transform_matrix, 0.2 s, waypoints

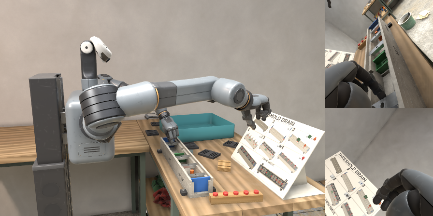R 588 -343 329, 45 22 -87, 79 37 50, 31, tips 17 23 124, 26 71 124, 6 70 124, -13 40 66. L 464 229 69, 21 -7 -98, -19 98 -11, 7, tips 16 -30 123, 25 -63 125, 6 -45 66, -13 -43 58. Base. Camera 56 -1111 565, 25 94 -21, 97 -25 0
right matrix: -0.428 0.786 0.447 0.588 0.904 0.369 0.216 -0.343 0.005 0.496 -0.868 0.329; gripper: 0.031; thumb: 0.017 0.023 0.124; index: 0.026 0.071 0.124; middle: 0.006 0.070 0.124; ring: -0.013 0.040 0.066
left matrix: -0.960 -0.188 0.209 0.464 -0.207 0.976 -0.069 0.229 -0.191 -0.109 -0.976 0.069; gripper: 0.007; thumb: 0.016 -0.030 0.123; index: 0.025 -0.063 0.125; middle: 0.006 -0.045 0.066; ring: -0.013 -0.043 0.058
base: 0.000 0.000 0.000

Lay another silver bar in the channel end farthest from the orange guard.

right matrix: -0.428 0.786 0.446 0.588 0.904 0.370 0.216 -0.343 0.005 0.496 -0.868 0.329; gripper: 0.032; index: 0.025 0.070 0.124
left matrix: -0.962 -0.179 0.208 0.464 -0.196 0.979 -0.062 0.229 -0.192 -0.100 -0.976 0.069; gripper: 0.015; thumb: 0.015 -0.024 0.124; index: 0.025 -0.068 0.125; middle: 0.006 -0.045 0.064; ring: -0.013 -0.043 0.057
